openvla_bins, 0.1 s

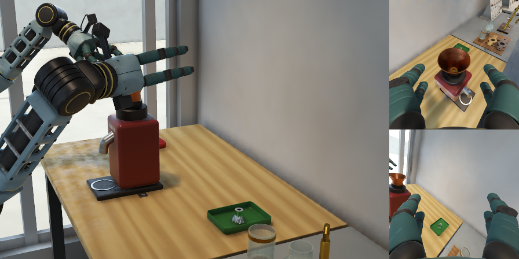R -71 -108 983, 55 -20 81, 79 -19 -58, 112, tips 19 -66 131, 19 66 131, -19 66 131, -19 -66 131. L -224 -160 1437, 74 66 -16, -44 29 -85, 101, tips 19 59 131, 19 -58 131, -19 -58 131, -19 58 131. Base. Camera 642, 1 -95 -33

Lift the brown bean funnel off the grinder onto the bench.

128 128 128 128 128 128 255 128 128 128 128 128 128 128 128 128 128 128 128 128 128 128 128 128 128 232 128 128 128 128 128 128 128 128 128 128 128 128 128 128 128
